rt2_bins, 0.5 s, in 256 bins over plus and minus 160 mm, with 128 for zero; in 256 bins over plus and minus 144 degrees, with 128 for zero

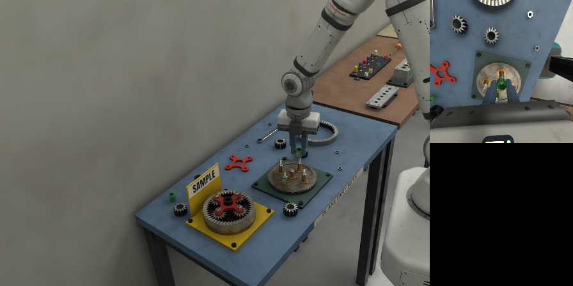R 447 -117 98, -1 0 -100, -100 -5 1, 20. Base. Camera 143 881 814, 42 -73 -54, -89 -44 -11

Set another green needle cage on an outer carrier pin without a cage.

0 128 127 107 128 128 128 216 128 128 128
